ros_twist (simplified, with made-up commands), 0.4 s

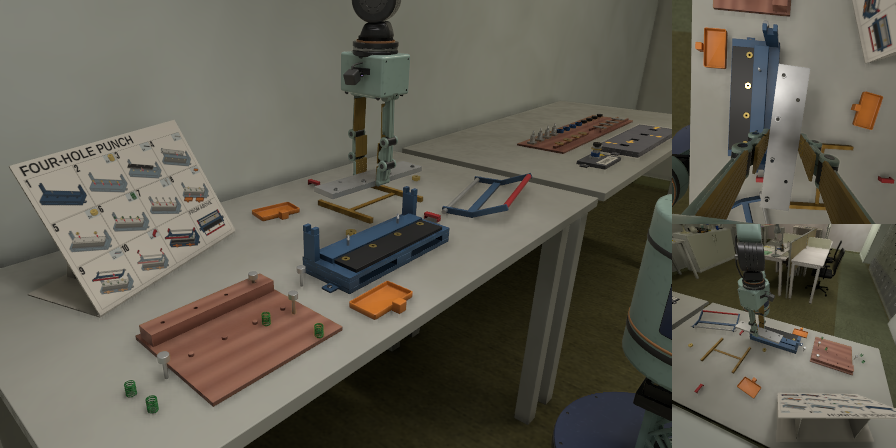R 377 -611 153, -1 -2 -100, -6 -100 2, 55. Base. Camera 1211 102 486, -66 -65 -39, -70 71 0

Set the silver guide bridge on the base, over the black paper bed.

twist: {linear: {x: 0.134, y: 0.168, z: -0.022}, angular: {x: 0.00, y: 0.01, z: 0.14}}
gripper: {position: 0.047}
cmd_vel: {linear: {x: 0.000, y: 0.000}, angular: {z: 0.000}}
